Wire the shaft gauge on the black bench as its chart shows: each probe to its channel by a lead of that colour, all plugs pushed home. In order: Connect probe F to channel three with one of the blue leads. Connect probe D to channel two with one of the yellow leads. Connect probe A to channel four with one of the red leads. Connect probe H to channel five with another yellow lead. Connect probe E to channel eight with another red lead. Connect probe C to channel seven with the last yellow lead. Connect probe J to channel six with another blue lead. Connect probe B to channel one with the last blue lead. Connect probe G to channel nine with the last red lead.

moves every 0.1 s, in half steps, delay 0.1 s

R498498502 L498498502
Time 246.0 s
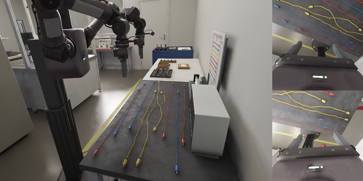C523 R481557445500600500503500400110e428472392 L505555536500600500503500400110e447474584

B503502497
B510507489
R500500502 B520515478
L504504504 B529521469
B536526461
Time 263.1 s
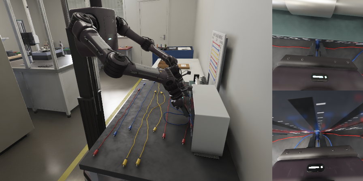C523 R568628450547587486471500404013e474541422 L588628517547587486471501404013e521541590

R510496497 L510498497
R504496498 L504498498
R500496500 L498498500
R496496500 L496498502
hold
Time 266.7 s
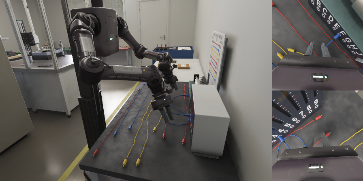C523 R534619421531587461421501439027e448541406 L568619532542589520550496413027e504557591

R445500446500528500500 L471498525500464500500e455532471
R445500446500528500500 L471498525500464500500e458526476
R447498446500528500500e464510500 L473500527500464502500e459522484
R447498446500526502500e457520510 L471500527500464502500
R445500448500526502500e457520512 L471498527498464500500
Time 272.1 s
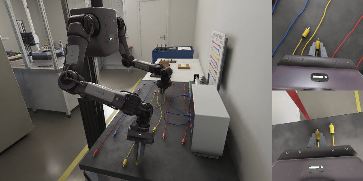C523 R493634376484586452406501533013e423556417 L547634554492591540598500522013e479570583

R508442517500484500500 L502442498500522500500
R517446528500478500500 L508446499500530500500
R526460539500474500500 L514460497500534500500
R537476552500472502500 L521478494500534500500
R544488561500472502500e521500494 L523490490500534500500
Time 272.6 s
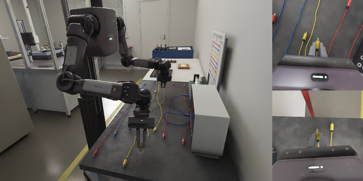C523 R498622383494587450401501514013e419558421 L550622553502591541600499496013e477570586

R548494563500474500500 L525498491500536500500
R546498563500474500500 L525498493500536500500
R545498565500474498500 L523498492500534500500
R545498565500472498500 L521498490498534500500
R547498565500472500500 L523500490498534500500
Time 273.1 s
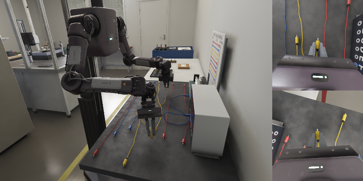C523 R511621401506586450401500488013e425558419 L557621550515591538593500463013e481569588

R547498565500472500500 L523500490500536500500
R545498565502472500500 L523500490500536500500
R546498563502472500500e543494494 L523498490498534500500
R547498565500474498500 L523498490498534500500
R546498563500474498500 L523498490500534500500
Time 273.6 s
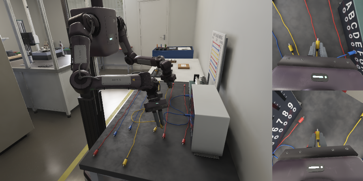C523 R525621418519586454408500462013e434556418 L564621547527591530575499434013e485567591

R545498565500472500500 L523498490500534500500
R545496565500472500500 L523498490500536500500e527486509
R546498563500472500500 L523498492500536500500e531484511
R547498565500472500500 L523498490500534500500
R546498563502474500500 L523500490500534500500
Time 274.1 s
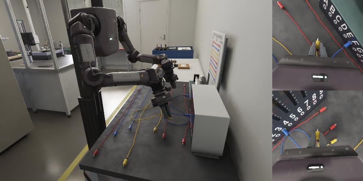C523 R538621436531586460421500439013e446555418 L571621544536591520548500412013e491564595

R545498565502472500500e551488511 L523498490498534500500
R546498563500472498500 L523496490498536500500
R544496561500474498500 L521498490500536500500
R540498559502472500500 L519498490500534500500
R535498550500472500500 L517498492500534500500
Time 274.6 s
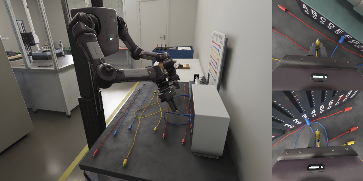C523 R552621454540586470440500420013e459552422 L578622541540591507516500401013e497559599

R530502537500474500500 L517502492500536500500
R527506527500474500500 L519506492500536500500
R527516513500472500500 L521516492498534500500
R526522503502474498500 L523522490498532500500
R521522496502480498500e521482496 L519522492500526500500
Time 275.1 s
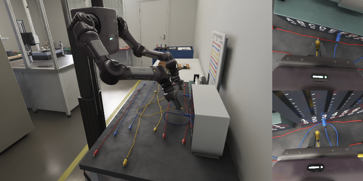C523 R561624462546587481463500407013e467549424 L584625538540592492482499402013e502554602

R515518494500486500500 L515516494500516498500
R509510495 L509510495500508498500
R504506498 L502506498
hold
L498498500
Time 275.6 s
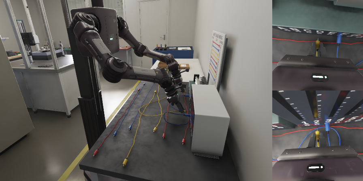C523 R565628461548587485471500404013e470546424 L588629537539591488472500404013e505552601

hold
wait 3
R496498498 L496496498
R494500497
hold
hold
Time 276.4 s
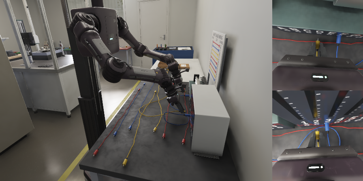C523 R564628461548587485471500404013e470546424 L588628537539591488472500404013e505553601

hold
R506496497 L504498496
R515496494 L511496491
R519496494 L515496492
R517498494 L517498494
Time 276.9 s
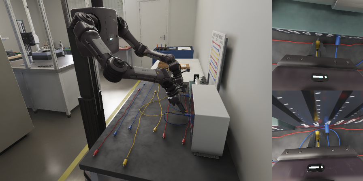C523 R566628460548587485471500404013e471546424 L589628536539591488472500404013e506553599

R517498494 L517498494
R519496494 L517496494
R521496492500500498500 L521498492
R525496491 L525498491
R527496491 L525498491
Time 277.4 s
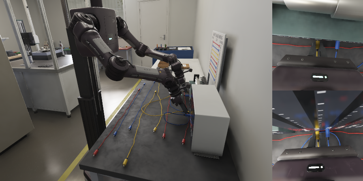C523 R570628459547587486471500404013e474546427 L593628535538592489471500404013e509552595

R527498491 L525498493
hold
hold
R511496495 L511498495
R504496496 L504498496
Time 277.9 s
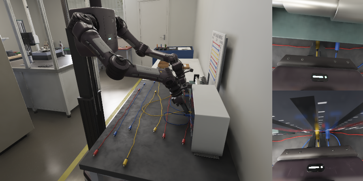C523 R571628459547587486471500404013e475545429 L594628535537592489471500404013e511551593

R500496498 L500498498
R498496500 L496498500
R498496500
hold
hold
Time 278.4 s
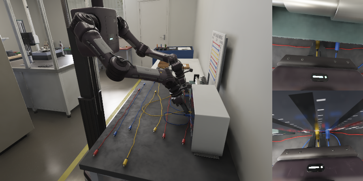C523 R571628459548587486471500404013e473546427 L594628535539591489472500404013e509552595

R498496498500500498511 L498498500500500500511
hold
hold
hold
L496498500
hold
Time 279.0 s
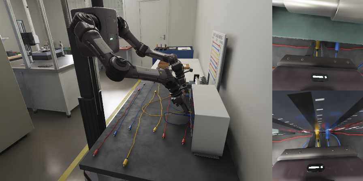C523 R571628458548587486471500404021e473546427 L594628535539592489472500404024e509552595

hold
hold
hold
R492490501 L494488501e506494503
R486480503 L488478503
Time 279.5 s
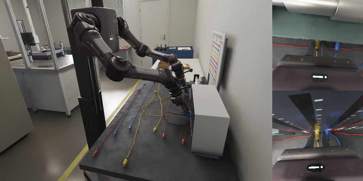C523 R571628458548586486471500404024e473546426 L593628535539592489472500404024e509552595

R477468504500506500500 L481466508500494498500
R474460501498512500540e495498491 L476460514500486498506
R473464491498520500540 L482466520500478498500
R476476479498528498540 L493478527500470498500
R477490467496532498540 L503490532502466500500
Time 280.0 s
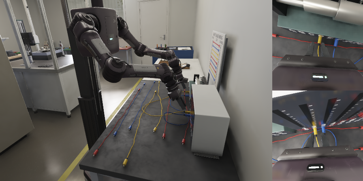C523 R565619458547586479460500408025e470546423 L589620539541591494484500401029e506552600

R478498458496532500540 L508496539502466498500
R477500451498530500529 L511500547502464498500
R475498447498530498500 L513498552502464498500
R473498447496532498500 L513496550500466496500
R473500449496532498500 L511498549500466496500
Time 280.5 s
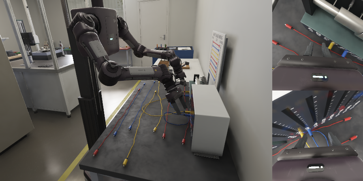C523 R559619445539585464434498425075e465550423 L593619551542590509519502402030e504554600

R473500449496530498500e492504499 L511498551502466498500e507496495
R473498447496530498500 L513498550502466498500
R476498445496532498500 L515498550502466498500
R475500447498532500500 L513498550502466498500
R475498449498530498500 L513496550502466496500
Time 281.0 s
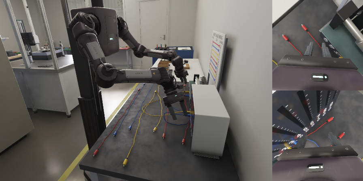C523 R552619430527583451414498448075e460552423 L597619565538589524550502413030e504554599

R473500449496530498500 L513498552502466496500
R473498447496532498500 L511500551500466498500
R475500449496532498500 L511504549500466498500
R477504453496530500500 L511512545502466496500
R478510459498530500500 L510518539502466496500
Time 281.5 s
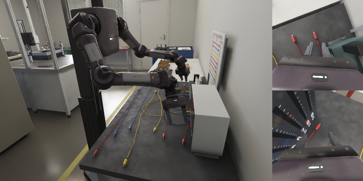C523 R546619416513581443403498476075e457555423 L601620579530588537576502435030e506554597

R483518468498530498500 L507520531502466498500
R488524477496532498500 L504520523502466498500
R492526485496530498500 L501518514502466496500
R493524493496526498500 L499514508502470496500
R494516497498520498500 L498510502500478498500
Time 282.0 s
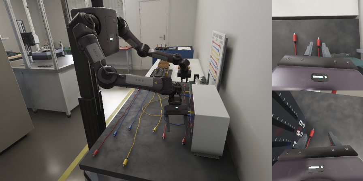C523 R543626409496579439400499505075e460555427 L603627586518587546593501463030e512552590

R496508500500512498500 L496504500500488498500
R498502500 L494500499500494498500
L496498502500498500500
hold
hold
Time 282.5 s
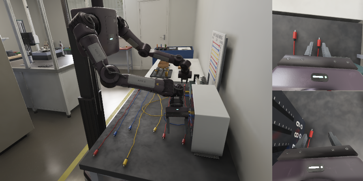C523 R542628409492579439401500513075e463555430 L603628587514587548596500471030e514551587

R500498500498500500497 L498498498
R502500498 L500498498
R504510496 L502508500
R507520495500502502500 L504518502
R505528494e535486514 L504528504
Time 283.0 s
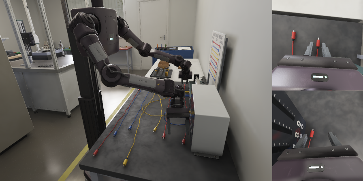C523 R544629408492579439401500514072e464555430 L604630587514587548596500471030e515550585

R502530496e531486513 L503530506
R498524496 L499522506
R496514498 L498510504500502498500
L494502503
R496498500
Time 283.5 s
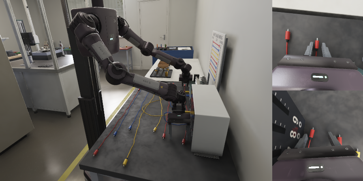C523 R545636407491578439401499514072e470553433 L606636588515586548596500471030e518547580

hold
hold
hold
hold
hold
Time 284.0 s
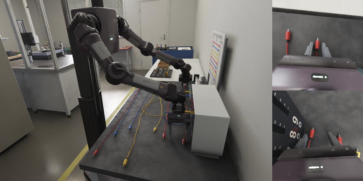C523 R545636407491578439401499514072e470553433 L605637588515586548596500470030e518547580

L492494499
hold
hold
hold
R498498500500500500460 L496496500500500500470
R498498500500500500460
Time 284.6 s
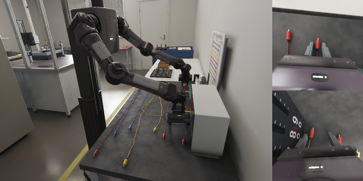C523 R545636407491578439401500514072e470553433 L605636588515587548596500470030e518548581

R496498500500500498460
hold
R496498500500500500460 L494496499
R498498502500500500460
R498498502500500500468
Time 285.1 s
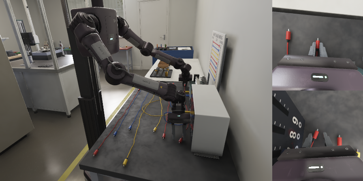C523 R545636407491578439401500514032e469553432 L605636588515587548596500471013e518548581

hold
hold
hold
hold
hold
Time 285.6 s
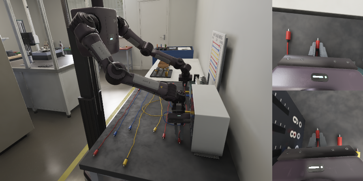C523 R545636407491578439401500514013e470553433 L605636588515587548596500471013e518548581

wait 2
R496486500500498500500 L494484499
R496470500500496500500 L494468499500504500500
R498452504502488500500 L492452497500512500500e486506539
R497440510500480500500 L490440495500522500500
R498446518500474500500 L489444491500530500500
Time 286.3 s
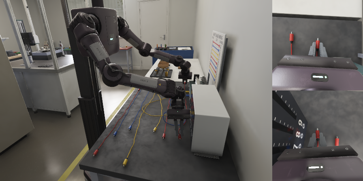C523 R545628408496579439400500507013e466554429 L605629587518586547593500464013e515550587

R501460524500470500500 L485458486500534500500
R505476533500468500500 L484476480500536500500
R506490539500468500500 L482490476500536500500
R506498541500468500500 L481496474500536502500
R508498541500468500500 L481498474500534502500
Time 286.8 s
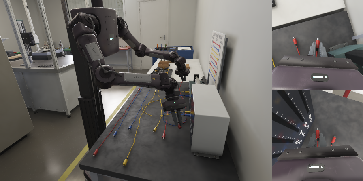C523 R546621416514579440403500477013e458554423 L601621582533586538576500435013e506553599

R506498541500468500500 L479498474500534500500
R506498541502468500500e508480483 L479498474500536500500
R506498541502468500500 L481498474500536500500
R506498541500468500500 L481498474498536500500
R508500543500468500500 L481498474498536500500e495484528
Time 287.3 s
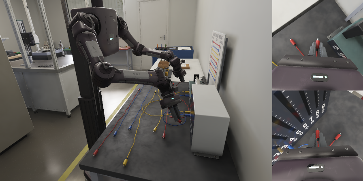C523 R549621428532579447414500448013e458549418 L596621575543586525550500413013e501552607

R508498543500468500500 L480498476500536500500e499482526
R506498541502466500500 L481498474500536500500e497484524
R506498541502466500500 L479500474500536500500
R504498535500468500500 L480498476500536500500
R505500533500468500500 L484498478500536500500
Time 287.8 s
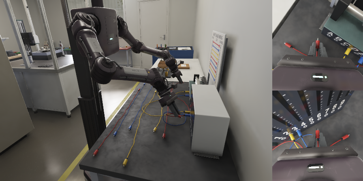C523 R551621440546579460435500424013e460543413 L591621568549587509517500401013e499547616

R506504523500468500500 L492502483500534500500
R508508515502468500500 L497508486500534500500
R515516508502468498500 L507516487498536500500
R520522500500468498500e515478494 L517520490498534500500
R519522496500476500500 L519520492500526500500
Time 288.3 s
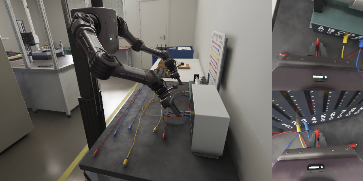C523 R554624445557579476461500408013e461537409 L591624564549587491482500402013e499544619

R517518494502484500500 L515518494500518500500
R508514497 L508512497
R504506496 L502506498
hold
L498498500
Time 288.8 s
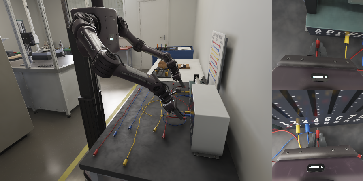C523 R558628444559579483471500404013e464536409 L595628562548587485471500404013e502544616

hold
hold
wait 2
L500498500
hold
hold
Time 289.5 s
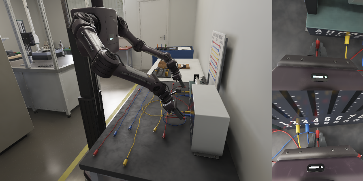C523 R558628444559579483471500404013e464536409 L595628562548587486472500404013e502544616

L498498500
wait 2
R506500497 L504496498
R515498495 L511496495
R519498494 L515498494
R519498494 L517498494
R517498494 L517496494
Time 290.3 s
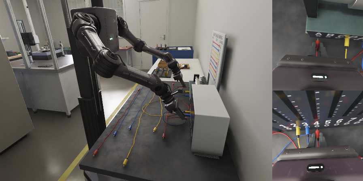C523 R561628443559579482471500404013e465536411 L598628562548587486472500404013e503545614

R517498494 L517496494
R521498492 L521498492
R527498491 L527498491500500498500
R527498491 L527498491
R527498491 L525498493
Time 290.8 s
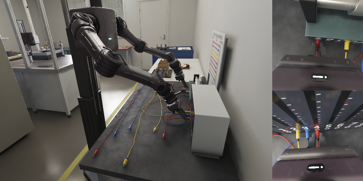C523 R564628442558580483471500404013e468537413 L600628561547587486471500404013e507546609

L519498494
R521498494498500496500
hold
hold
R513498495 L513498495
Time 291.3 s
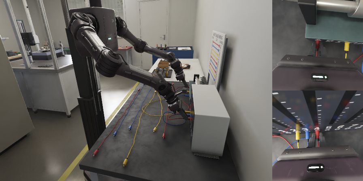C523 R565628442557580483472499404013e468537414 L601628561546588486471500404013e508546608

R504498498e499494494 L504498498
R500498500 L500498498
R498496500 L498498500
R496496500 L498498500
hold
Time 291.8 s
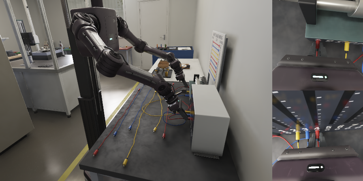C523 R565628442558579482472500404013e468536412 L601628561547587486471500404013e506546610

hold
R498498500500500498511 L498498500500500498511
hold
hold
hold
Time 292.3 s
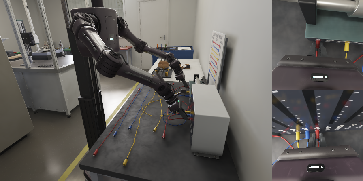C523 R565628442559579483472500404013e467536412 L601628561548587486471500404021e506546611

hold
R496498500
R496498500
hold
hold
R494492501 L494490501
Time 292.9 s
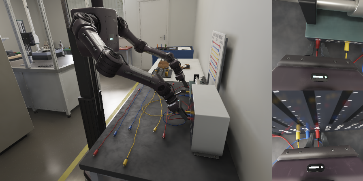C523 R565628442559579483472500404024e467536412 L601628561548587486471500404024e505546611

R488482503500502500500 L488480503
R477468504500506500500 L477468508500494500500
R471462505502514500503 L471460511500486500503e489486527
R468468503504524500500 L466466519500478500500
R468480499504530502500 L467476525500470500500
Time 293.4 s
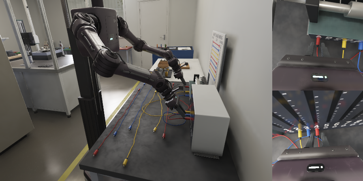C523 R561622443558579480466501406024e464535409 L597622562549587488476500403024e503543616

R468490495506534503500e497516512 L464488534500466500500
R469496493506534503500 L464496540500466500500
R465500492504534502500 L461500546500466500500
R459500492504536502500 L457500548500466500500
R459498492506536503500 L455500550500466500500
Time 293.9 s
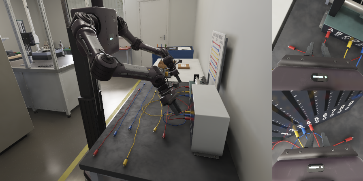C523 R552619441548582467439504421027e461540411 L588619572550587504507500400027e496542623

R461500490506534503500 L455502550500466500500
R461500490504534502500 L457504548500466500500
R461500490504536502500 L459506548500466500500
R461500490506534503500 L457508548500466500500
R461500490506534503500 L455508550502466500500
